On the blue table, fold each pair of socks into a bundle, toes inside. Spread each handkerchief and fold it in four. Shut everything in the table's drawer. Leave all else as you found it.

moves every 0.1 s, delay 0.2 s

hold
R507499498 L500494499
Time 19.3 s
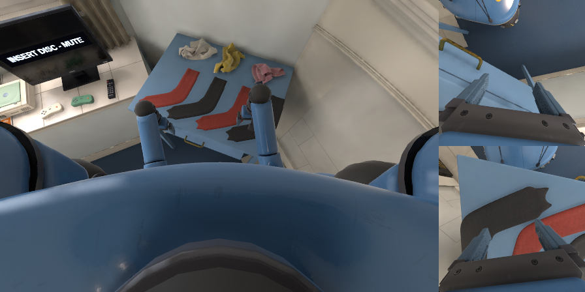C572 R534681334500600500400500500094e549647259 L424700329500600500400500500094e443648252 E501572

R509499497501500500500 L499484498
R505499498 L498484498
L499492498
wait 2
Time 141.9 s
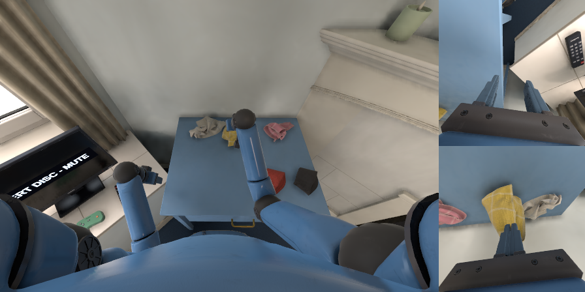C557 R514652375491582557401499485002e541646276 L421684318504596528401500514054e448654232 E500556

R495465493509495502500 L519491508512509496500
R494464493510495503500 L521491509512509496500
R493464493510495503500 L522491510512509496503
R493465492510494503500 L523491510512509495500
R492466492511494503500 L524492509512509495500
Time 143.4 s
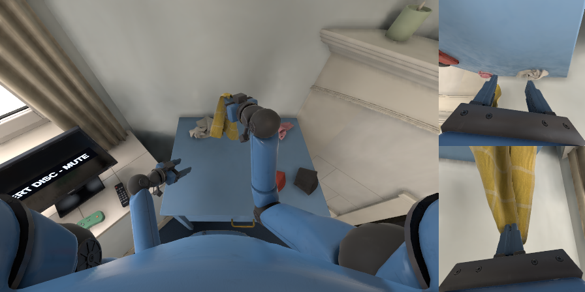C557 R505602363463541583409500459002e540646275 L457673332552557563423500564060e451652220 E500556

hold
hold
hold
hold
hold
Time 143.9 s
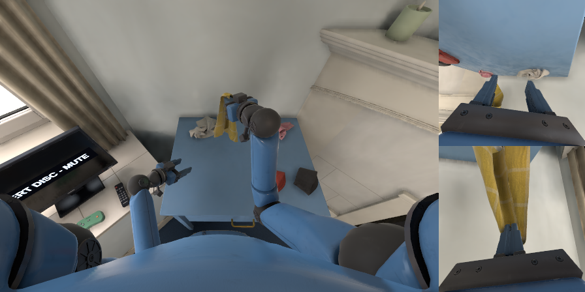C557 R505602363462541583409500459002e540646275 L457673332552557563423500564060e451652220 E500556

hold
hold
hold
hold
hold
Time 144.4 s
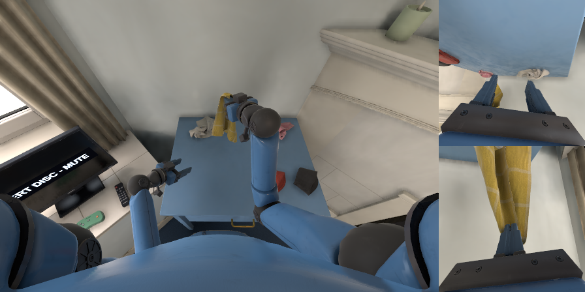C557 R505602363462541583409500459002e540646275 L457673332552557563423500564060e451652220 E500556

hold
hold
hold
hold
hold
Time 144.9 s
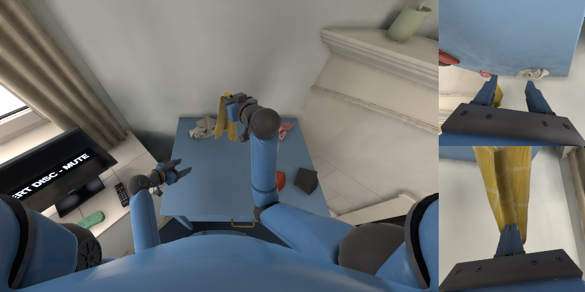C557 R505602363462541583409500459002e540646275 L457673332552557563423500564060e451652220 E500556

hold
hold
hold
hold
hold
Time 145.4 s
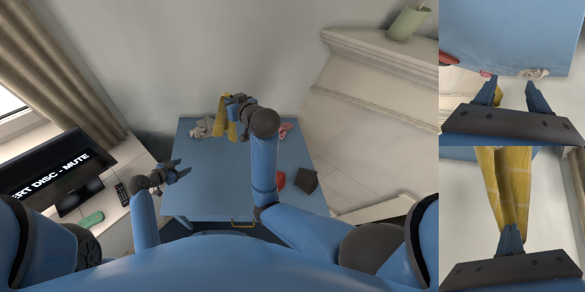C557 R505602363462541583409500459002e540646275 L457673332552557563423500564060e451652220 E500556

hold
hold
hold
hold
hold
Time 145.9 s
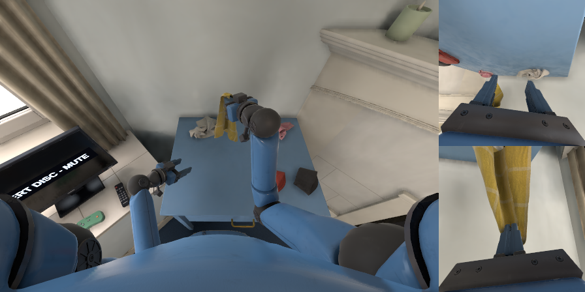C557 R505602363462541583409500459002e540646275 L457673332552557563423500564060e451652220 E500556

hold
hold
hold
R500502499500496500500 L500500500500501500503
R500505499500493499500 L499500501500502500504
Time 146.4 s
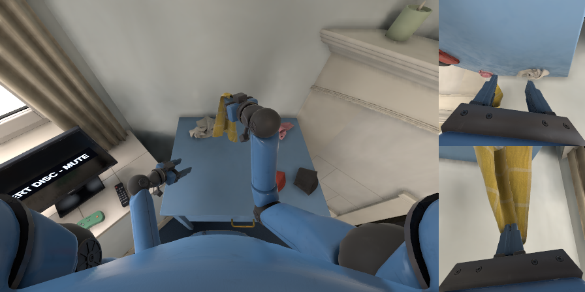C557 R505602363462541583409500459002e540646275 L457673332552557563423500564060e451652220 E500556

R500507499499491499500 L499500501500503500500
R500508499498489499500 L499501501500504500505
R500509498498487499500 L499501501500504500500
R500510498499486498500 L499500502500504500507
R500511498499486498500 L499500502500504500500
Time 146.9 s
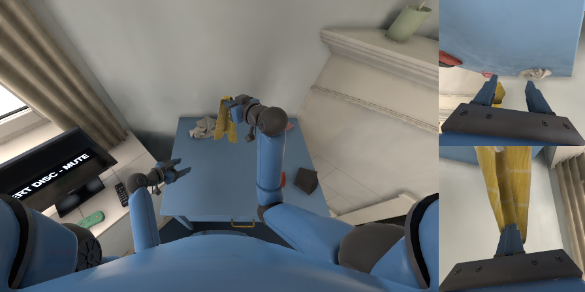C557 R505605362451543576416501445002e543646275 L457673333556557560426500568060e450652222 E500556

R501511498498485498500 L499501501500505500500
R501511497498484498500 L498501501500505501500
R501511497498484498500 L498501502500505501504
R501511498498485498500 L499501502499505500500
R501510498498486498500 L499500502500504500500
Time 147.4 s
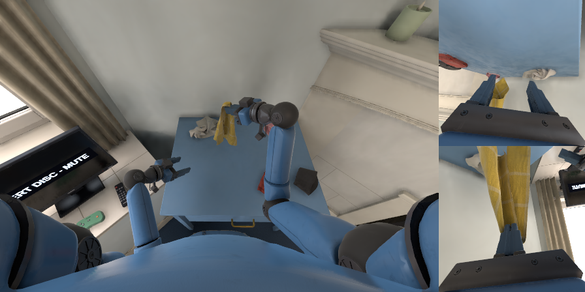C557 R505611361433547558435502424002e548646277 L456674334560557556433499574071e449653227 E500556

R501510497498486499500 L498501501500504500500
R502509497499486499500 L498501501500504500503
R501508497499488498500 L499500501500504500500
R501508497498490498500 L499500501500504500500
R501507498499491499500 L499501500
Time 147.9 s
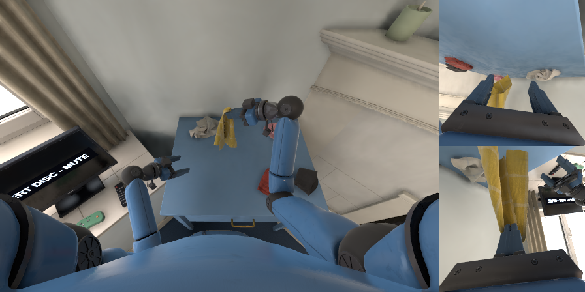C557 R506617360422550537458501409002e552644281 L455674335565557550439500579074e447654232 E500556

R501505499499492499500 L499500500500502500500
L500500500
hold
hold
hold
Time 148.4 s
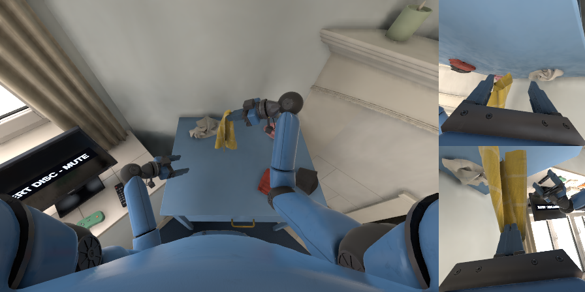C557 R506620359419553526470500405002e553642285 L455675335567557547442500582074e446654234 E500556

hold
hold
hold
hold
hold
hold
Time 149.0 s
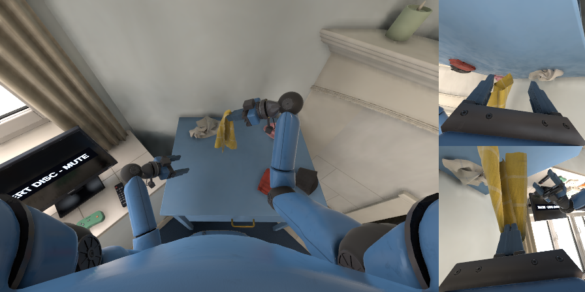C557 R506620359419553526469500405002e553642285 L455675335567558547442500582074e446654234 E500556

hold
hold
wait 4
L510496499500496500496
L520491498500492499490
L528487496501490499500
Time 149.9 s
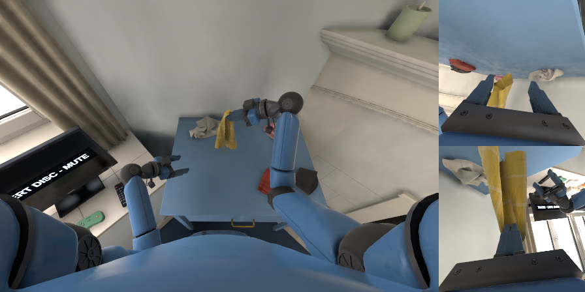C557 R506620359419553526469500405002e553642285 L455675335567558547442500582074e446654234 E500556

L531486495501488499484
L533486497501487499500
L533486499501487498495
L532487502501487498500
L530489505501486499497
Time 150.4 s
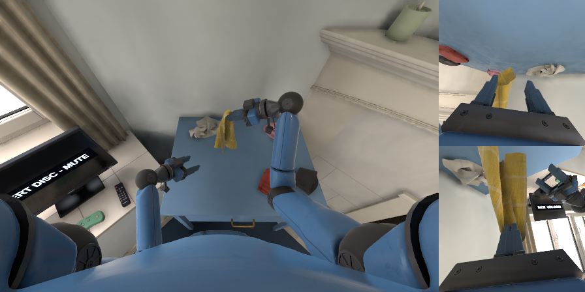C557 R506619359419553526469500405002e553642285 L470668334556556560427500568058e447652221 E500556

L531490508501485499500
L532490509501484499496
L532490510501484500500
L530491510501484500497
L525492508501486499500
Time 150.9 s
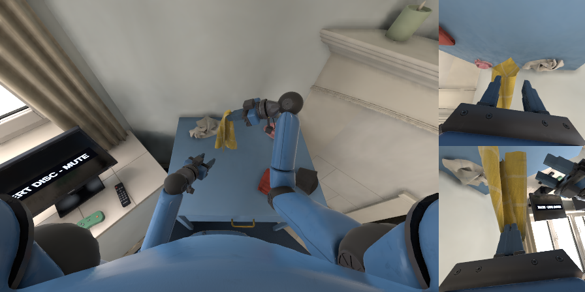C557 R506620359419553526469500405002e553642285 L487662337539554574411500546046e438652221 E500556

L519494506501489499500
L510496503
L503499501500498500500
hold
hold
